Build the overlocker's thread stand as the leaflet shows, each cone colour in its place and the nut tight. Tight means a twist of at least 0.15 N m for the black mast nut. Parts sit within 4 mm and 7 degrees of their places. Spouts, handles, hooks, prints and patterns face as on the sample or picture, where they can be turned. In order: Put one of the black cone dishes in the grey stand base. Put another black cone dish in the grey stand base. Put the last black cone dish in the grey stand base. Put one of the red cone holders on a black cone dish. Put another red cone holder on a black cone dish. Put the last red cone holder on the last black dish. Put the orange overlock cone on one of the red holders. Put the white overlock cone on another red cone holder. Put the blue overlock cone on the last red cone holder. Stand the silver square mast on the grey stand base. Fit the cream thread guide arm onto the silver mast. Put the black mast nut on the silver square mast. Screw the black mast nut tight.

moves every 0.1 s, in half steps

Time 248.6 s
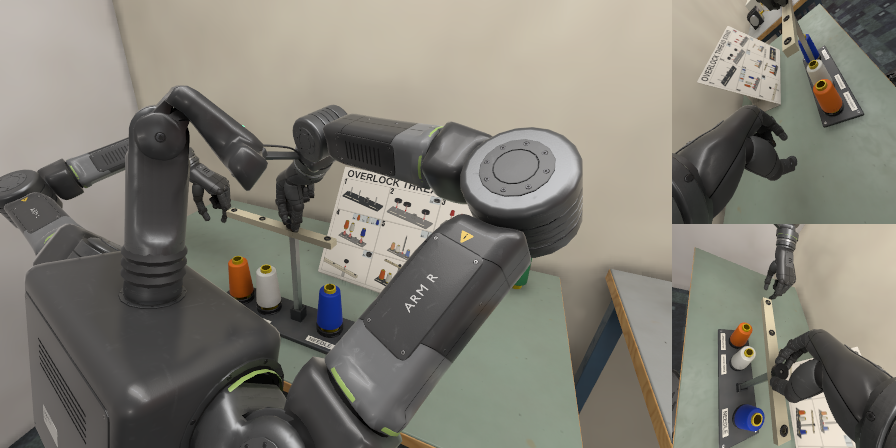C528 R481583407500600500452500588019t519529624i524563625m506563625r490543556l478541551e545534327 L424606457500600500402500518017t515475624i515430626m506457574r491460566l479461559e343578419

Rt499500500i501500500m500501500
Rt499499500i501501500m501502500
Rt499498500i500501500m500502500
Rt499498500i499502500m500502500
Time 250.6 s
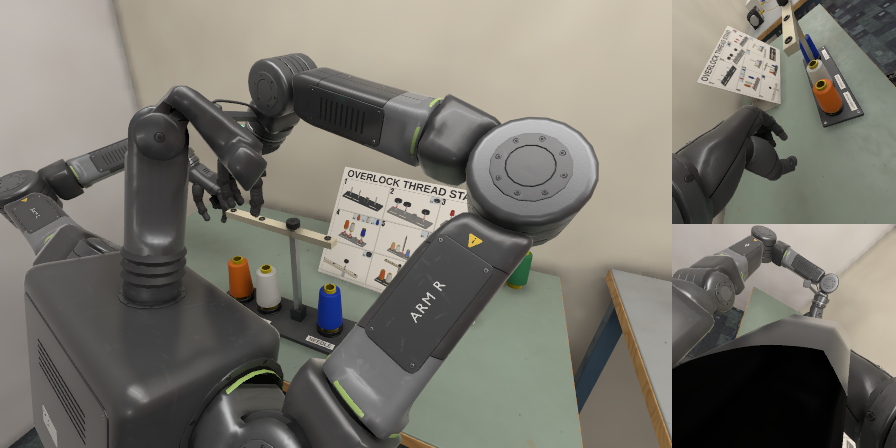C528 R463563386501600500426500567039t515520624i524573626m506574625r490540566l479539560e543530325 L424606457500600500402500518017t515475624i515430626m506457574r491460566l479461559e343578419

R490490484
R497496495
hold
hold
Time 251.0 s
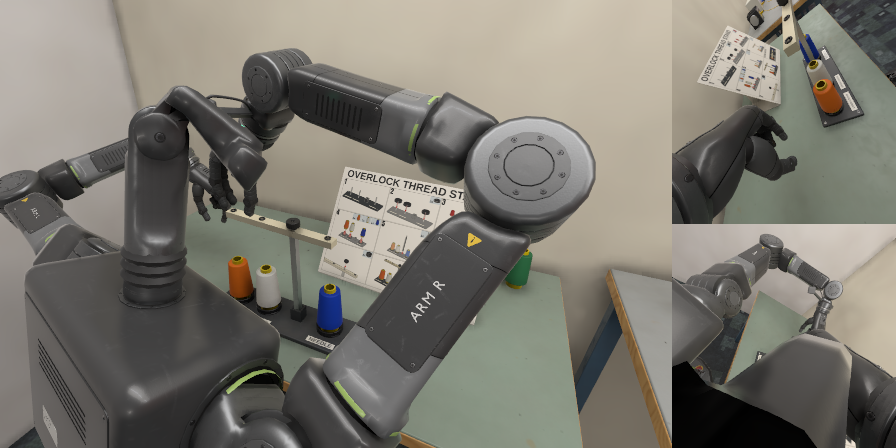C528 R461563385501600500424500565039t515520624i524573626m506574625r490540566l479539560e542530325 L424606457500600500402500518017t515475624i515430626m506457574r491460566l479461559e343578419

R518498489
R538498481e525510475
R565498469e542520457
R583498460e551530447
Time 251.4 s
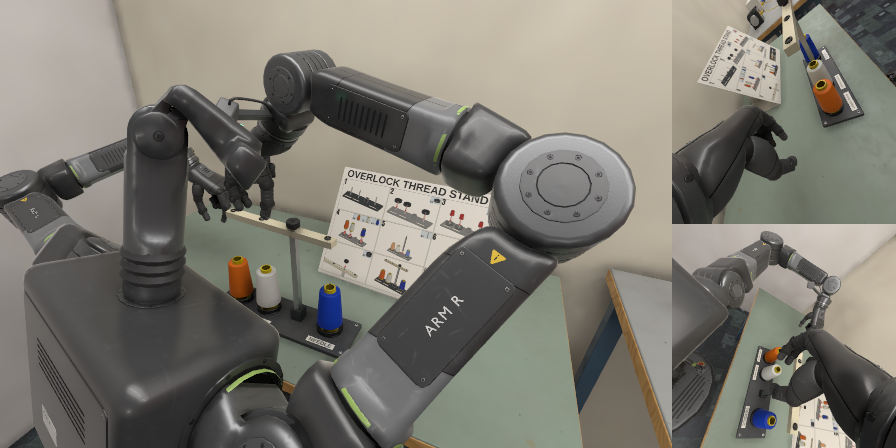C528 R470563381500600500424500565039t515520624i524573626m506574625r490540566l479539560e547532320 L424606457501600500402500518017t515475624i515430626m506457574r491460566l479461559e343578419

R597498454e558542439
R604498452e556546432
R604498452e548548431
R607498451e540546429
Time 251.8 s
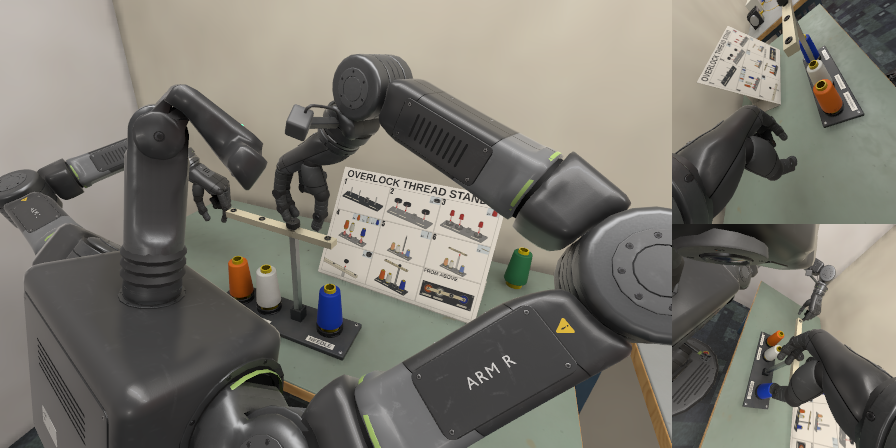C528 R491563371500600500424500565039t515520624i524573626m506574625r490540566l479539560e559542306 L424607457500600500402500518017t515475624i515430626m506457574r491460566l479461559e343577419

R607498451e536550430
R604496452e528546433
R599498455e522544440
R589498460e515536448
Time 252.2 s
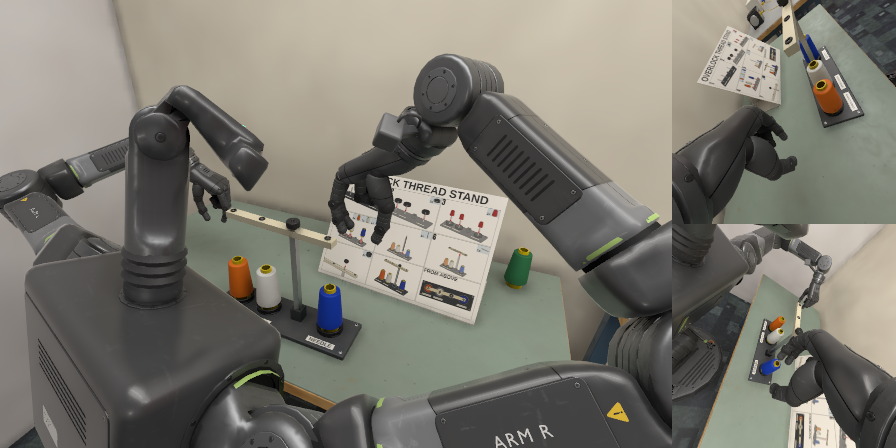C528 R512562362500600501424500565039t515520624i524573626m506574625r490540566l479539560e565552292 L424606457501600500402501518017t515475624i515430626m506457574r491460566l479461559e343578419

R569498468
R547498478
R523498487
R508498494
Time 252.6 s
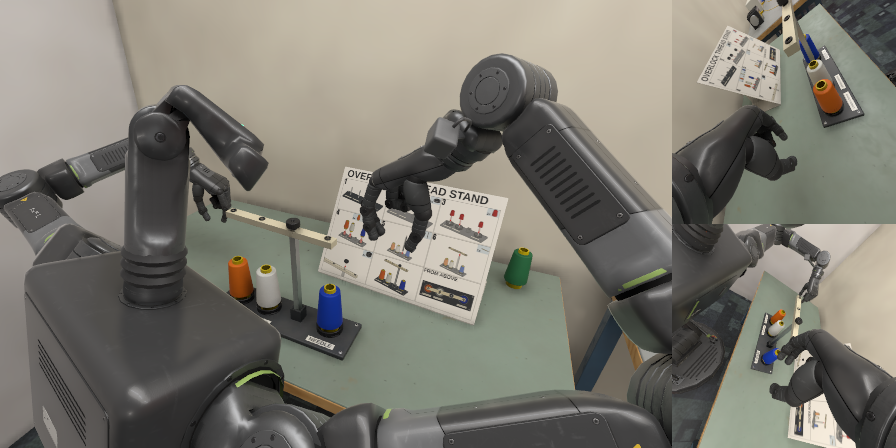C528 R521562359500600500424500565039t515520624i524573626m506574625r490540566l479539560e567556286 L424606457500600500402500518017t515475624i515430626m506457574r491460566l479461559e343577419

hold
hold
hold
hold
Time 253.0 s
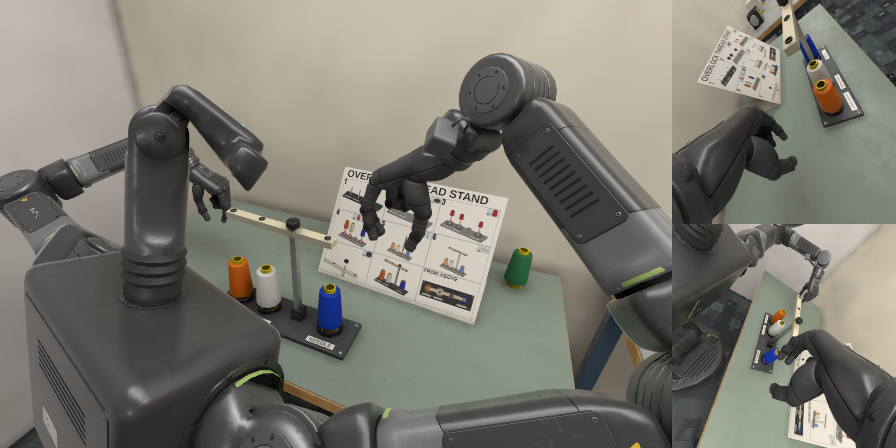C528 R521562359500600500424500565039t515520624i524573626m506574625r490540566l479539560e567556286 L424606457500600500402500518017t515475624i515430626m506457574r491460566l479461559e343578419

hold
hold
hold
hold
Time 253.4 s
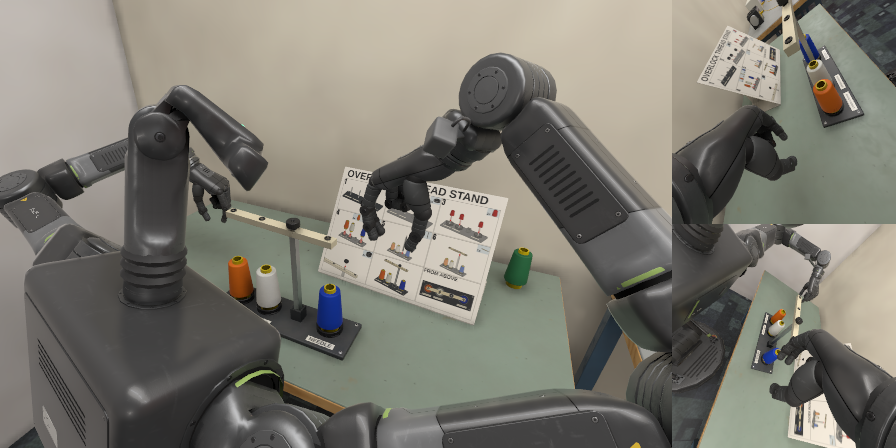C528 R521562359500600500424500565039t515520624i524573626m506574625r490540566l479539560e567556286 L424606457500600500402500518017t515475624i515430626m506457574r491460566l479461559e343578419

hold
hold
hold
hold
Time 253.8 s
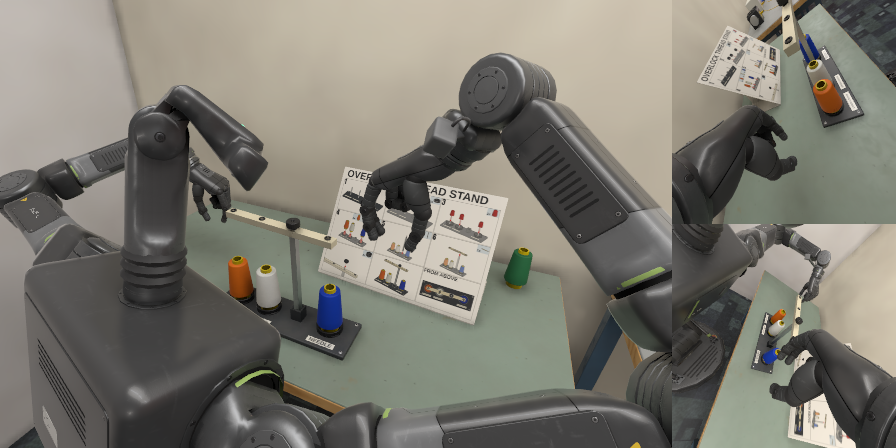C528 R521562359500600500424500565039t515520624i524573626m506574625r490540566l479539560e567556286 L424606457500600500402500518017t515475624i515430626m506457574r491460566l479461559e343578419

done
